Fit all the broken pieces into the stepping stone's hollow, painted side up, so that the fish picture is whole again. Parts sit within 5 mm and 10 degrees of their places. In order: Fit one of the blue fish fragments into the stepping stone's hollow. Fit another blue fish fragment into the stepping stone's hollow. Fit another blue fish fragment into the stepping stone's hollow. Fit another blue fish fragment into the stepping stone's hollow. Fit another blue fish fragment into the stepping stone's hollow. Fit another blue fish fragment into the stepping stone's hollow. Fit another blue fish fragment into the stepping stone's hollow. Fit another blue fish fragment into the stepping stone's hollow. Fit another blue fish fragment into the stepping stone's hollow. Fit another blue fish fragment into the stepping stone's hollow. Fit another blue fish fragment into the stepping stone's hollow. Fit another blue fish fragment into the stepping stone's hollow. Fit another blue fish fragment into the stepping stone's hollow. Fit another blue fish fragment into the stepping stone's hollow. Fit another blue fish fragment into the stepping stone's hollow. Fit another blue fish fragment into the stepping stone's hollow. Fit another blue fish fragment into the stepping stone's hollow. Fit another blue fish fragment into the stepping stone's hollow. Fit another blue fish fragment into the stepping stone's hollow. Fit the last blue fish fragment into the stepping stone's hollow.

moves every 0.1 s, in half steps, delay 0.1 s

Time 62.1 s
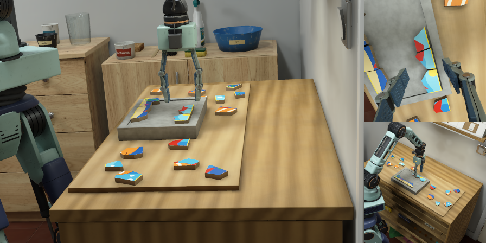C517 R491595633500600499599500486069e427467645

R462500383500512500500
R460500381500512500500
R460500381500512500500
R462502385500512500500
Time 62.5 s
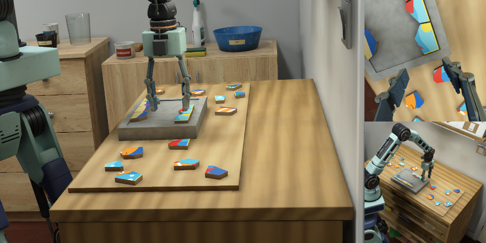C517 R483595608499600500597501477069e424467633

R462500382498512500500
R462500383498512500500e482514443
R460502383498512500500e480520441
R462506383500512500500
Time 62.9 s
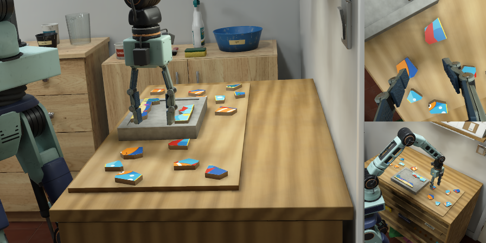C517 R474595583500600500595500468069e420469621

R462514385500512500500
R465522394498512500500
R467526402498510500500
R479520436498506500500
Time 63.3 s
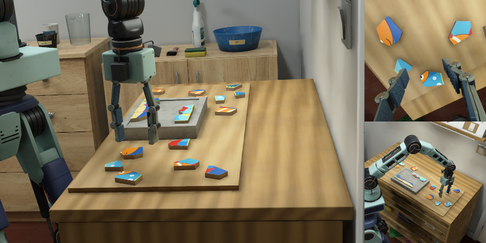C517 R466598558499600500591501460069e417477608

R490512468498504500500
R497504490
R498500498
R500500500
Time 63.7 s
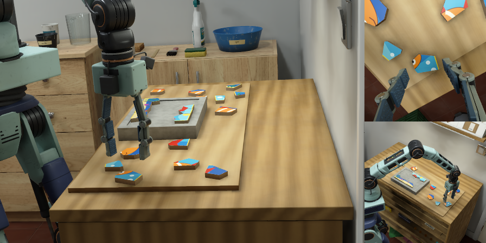C517 R463601548499600500590500457069e416481603

hold
R502502500
R500514502
R500528502
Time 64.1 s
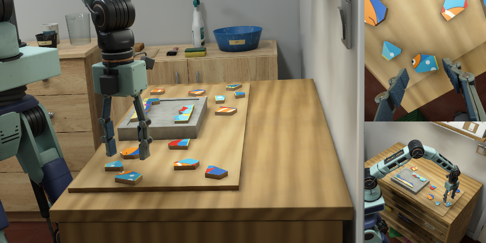C517 R463601548499600500590500457069e417481603

R498538502
R500540500
R500532500
R500524500
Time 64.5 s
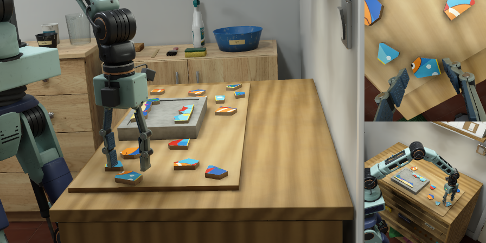C517 R463608549499600500590500457069e418485602

R500514500
R500508500
R500502500
hold
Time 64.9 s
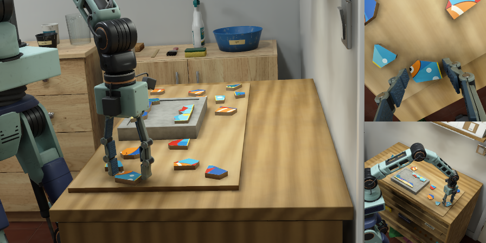C517 R463612549499600500590500457069e419487601

R498500500500500500460
R500500500500500500460
R500500500500500500460
R500500502500500500460
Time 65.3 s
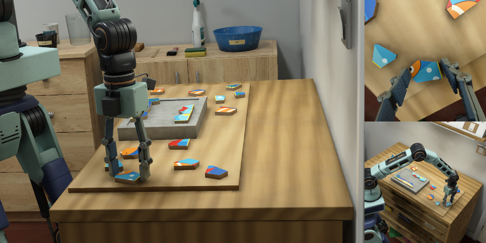C517 R463612549500600500590500457058e419487601

R500500500500500500460
R500500500500500500490
R500500500500500500490
R500500500500500500490
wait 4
R500488500
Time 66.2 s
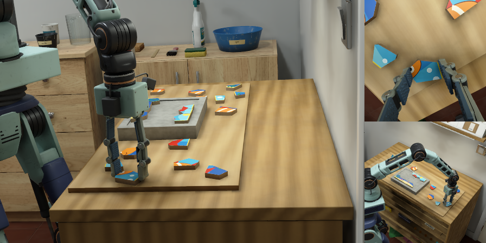C517 R463612549500600500590500457054e419487601

R501472504500498500500
R504446517500492500500
R509428536500484500500
R514434569500470500500
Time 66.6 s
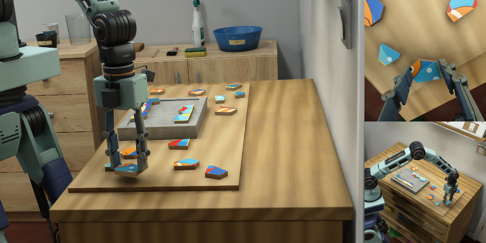C517 R463606550500600499591500459054e418483603

R520452598502458502500
R524476613502450502500
R524492615502448500500
R526500619502448500500
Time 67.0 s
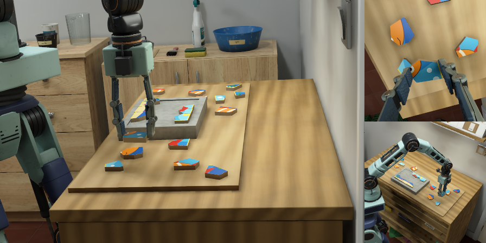C517 R467595569500600499599500487054e415471614

R526500619502450500500e501478536
R524500618502448500500e501480533
R524500618502446500500e505484537
R524500617500450500500e509488538
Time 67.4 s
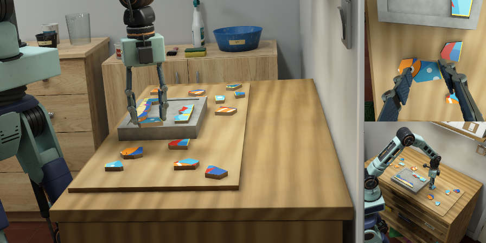C517 R472595596500600500596500527054e416465623

R524500618500450500500
R524500617502448500500
R524500617502448500500
R526502619502448500500
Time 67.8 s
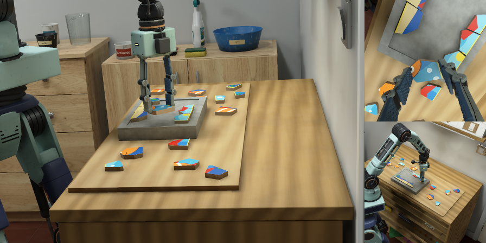C517 R478595621500600499578501562054e418463631

R526504619502448500500
R524510618502448500500
R522512614502450500500
R521514610502452500500
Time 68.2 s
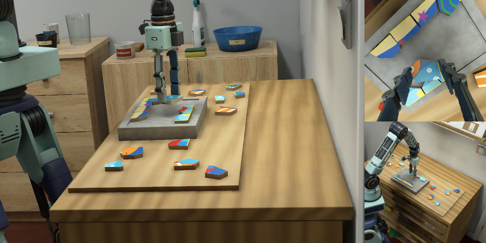C517 R483596647499600500548501588054e423464640

R518514598500458498500
R513512564500472498500
R507504533502486500500
R502502512502494500500
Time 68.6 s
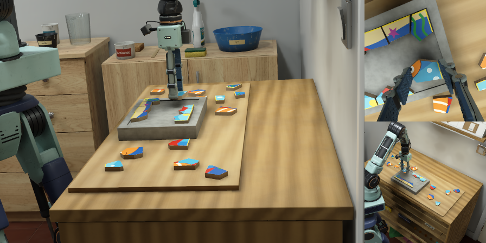C517 R487599667499600499519501598054e429468647

R502500502
hold
hold
hold
R500506498
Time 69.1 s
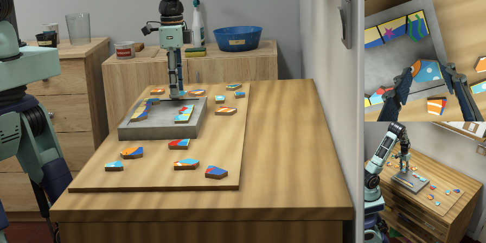C517 R488600669499600500516500599054e430469647

R498512498
R498516500
R498518500
R500516500
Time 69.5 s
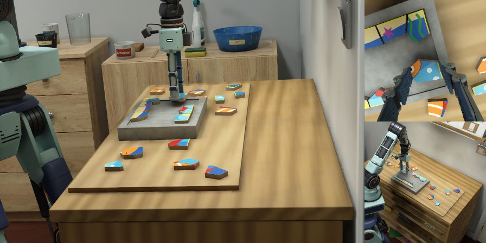C517 R488602669499600500516500599054e431470648

R500512500
R500506500
hold
hold
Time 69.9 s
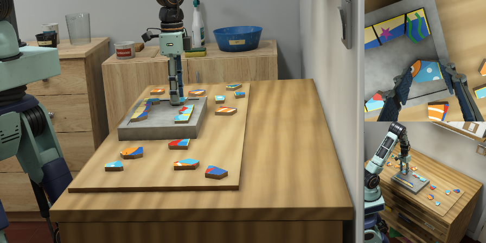C517 R488604669500600500516501599054e432471648

R500502500500500500510
R500502500500500500508
hold
hold
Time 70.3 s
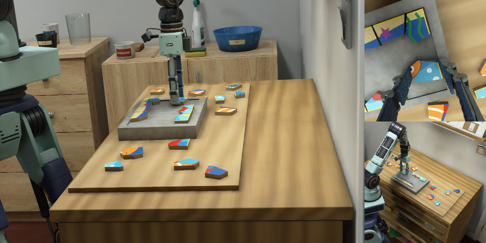C517 R488604669500600499516501599061e432471648

hold
hold
R500488500
R502474500500500500510
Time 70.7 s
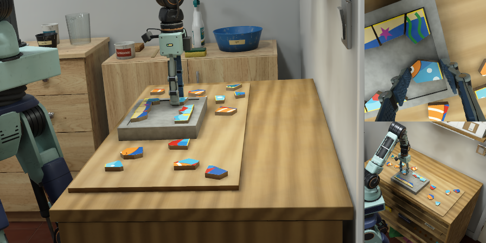C517 R488604669499600499516501599062e432471648

R507462505
R520458515500502500500
R545470537500504500500
R568490558500504502500e539538524
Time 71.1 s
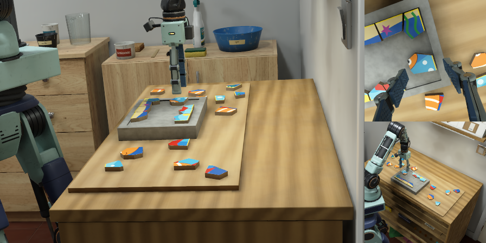C517 R491596671500600499517501598072e429468648

R585504573500506502500e554560534
R592510578500506500500
R587520573500506498500
R576528563500506498500
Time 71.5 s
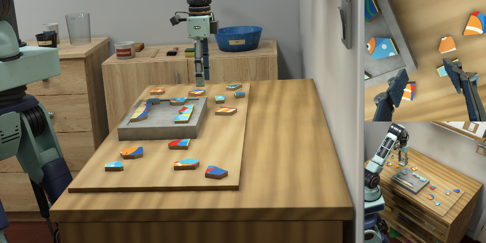C517 R510597687498600499522501598072e440480656

R554528544
R529518524500502498500
R511506508
hold
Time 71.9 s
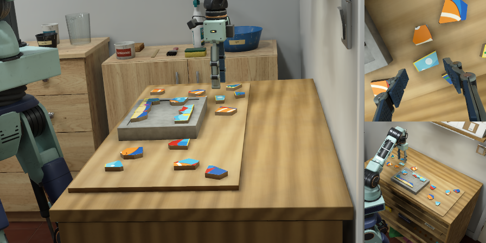C517 R519601695498600499524501597072e448494664

hold
hold
R498514500
R498528500500502500500
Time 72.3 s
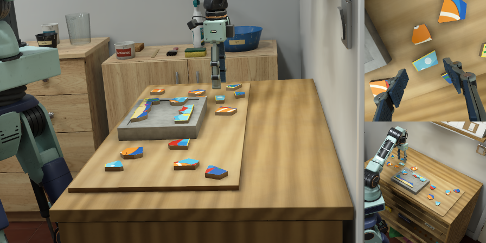C517 R520602695499600500524500597072e448494664

R498536500
R500536498
R498532498
R500522500
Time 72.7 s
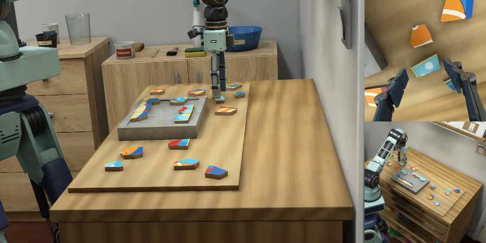C517 R519609695499600500525501597072e449498665

R500514500
R500508500
hold
hold
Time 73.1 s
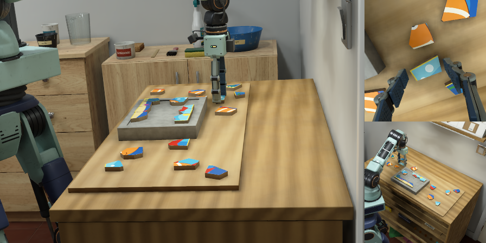C517 R519612695499600500525501597072e450500665

R500500500500500500460
R500500500500500500460
R500500500500500500460
R500498500500500500460
R500500500500500500490
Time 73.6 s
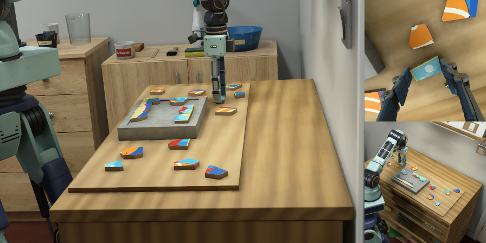C517 R519612695499600500525501597057e450500665

R500500500500500500490
R500500500500500500490
hold
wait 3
R500488500
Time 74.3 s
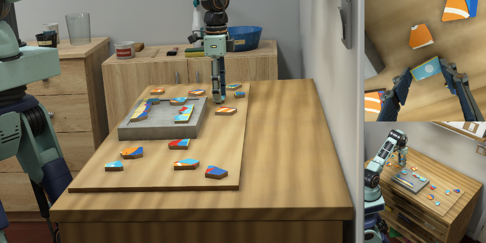C517 R519612695499600500525501597056e450499665

R500472498500498500500
R497446495500488500500
R493428493500474500500
R490432484500452500500
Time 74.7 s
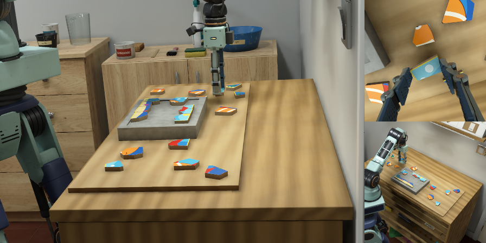C517 R519604694500600500519500598056e448495664

R483452479500432500500
R481478475502420500500
R480492473502414500500
R480500473500416500500e495494453
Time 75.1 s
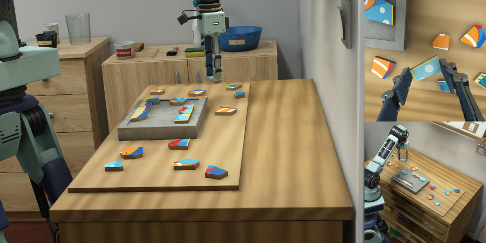C517 R515595689500600500466500594056e444487658

R482498473500418500500
R480500473500414502500
R479500475502416500500
R479500475502416500500
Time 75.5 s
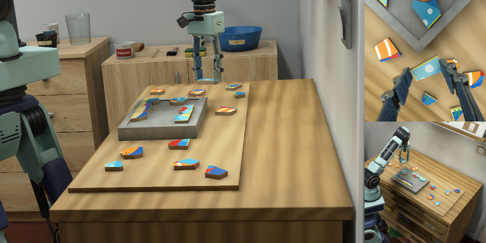C517 R511595683499600500416500555056e443486648

R480498473500414500500
R480500473500414500500
R482500473502416500500
R480500473502416500500
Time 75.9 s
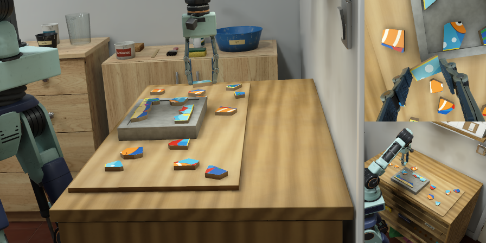C517 R506595678499600500400499493056e440485639

R478504473500414500500
R480508473500414498500e490510456
R480512473500414498500e491516452
R481514475502420500500e492516458
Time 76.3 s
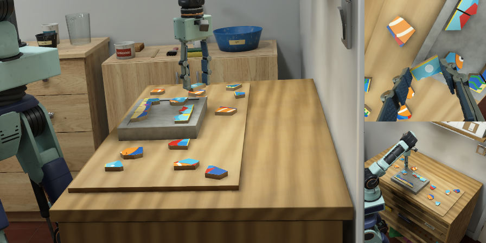C517 R502596671500600500425499434056e438486629

R483514479502432500500e493514467
R488510486500452500500
R493506493500474500500
R498502498500490500500
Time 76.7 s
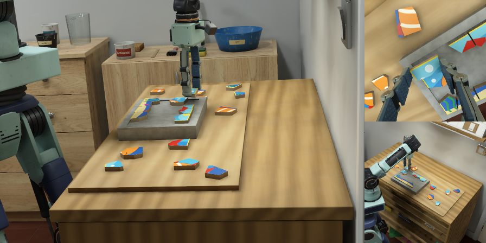C517 R499599667499600500461500408056e436489622

hold
hold
R500506498500502500500
R501514496500504500500
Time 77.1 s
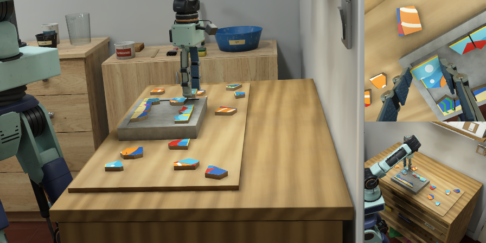C517 R499599667499600500463500407056e436489621

R500520498
R500522500
R500518500
R498514500
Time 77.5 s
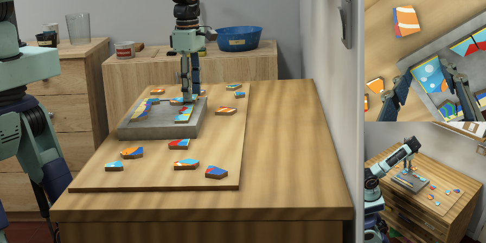C517 R499603667499600500462500408056e437491622

hold
R500502500
hold
hold
R500502500500500500510
